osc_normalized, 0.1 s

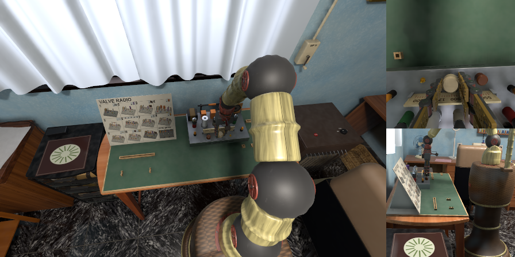R 562 -117 104, 0 0 -100, 11 99 0, 34. Base. Camera 49 174 959, 56 -13 -82, -23 -97 0

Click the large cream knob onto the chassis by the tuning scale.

[-0.001, -0.002, -0.011, 0.000, 0.000, 0.000, 0.61, 0.000, 0.000, 0.000]
